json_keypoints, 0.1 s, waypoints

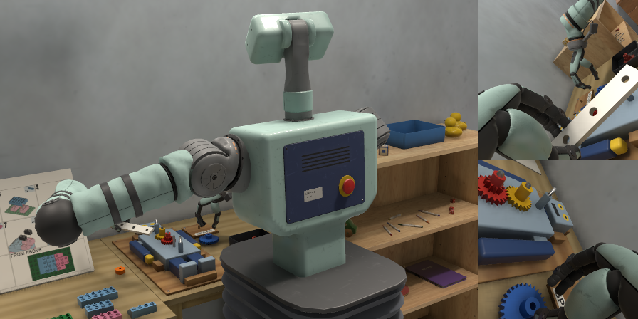R 499 -43 63, 3 2 -100, 85 53 3, 25, tips 13 21 104, 20 59 105, 6 59 105. L 417 272 162, 19 -37 -91, -41 81 -42, 17, tips 13 -24 104, 20 -54 105, 6 -54 105. Base. Camera -1023 862 754, 80 -54 -27, -56 -83 -2
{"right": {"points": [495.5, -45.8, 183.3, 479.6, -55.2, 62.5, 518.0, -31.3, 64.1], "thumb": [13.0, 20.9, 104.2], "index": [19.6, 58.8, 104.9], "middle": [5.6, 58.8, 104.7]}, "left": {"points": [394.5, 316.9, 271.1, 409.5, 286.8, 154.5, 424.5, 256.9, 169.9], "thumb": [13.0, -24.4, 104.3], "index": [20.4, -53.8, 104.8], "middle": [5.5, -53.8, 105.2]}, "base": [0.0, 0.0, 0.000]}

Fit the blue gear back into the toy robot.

{"right": {"points": [493.6, -45.5, 164.5, 480.5, -53.9, 43.8, 515.6, -32.4, 45.5], "thumb": [12.9, 22.6, 103.7], "index": [19.6, 58.3, 104.9], "middle": [5.7, 58.5, 104.7]}, "left": {"points": [394.0, 316.2, 270.9, 412.1, 280.2, 157.4, 421.1, 262.3, 166.6], "thumb": [15.0, -41.9, 98.9], "index": [18.9, -46.0, 102.8], "middle": [5.2, -44.9, 101.7]}, "base": [-0.1, 0.0, 0.000]}
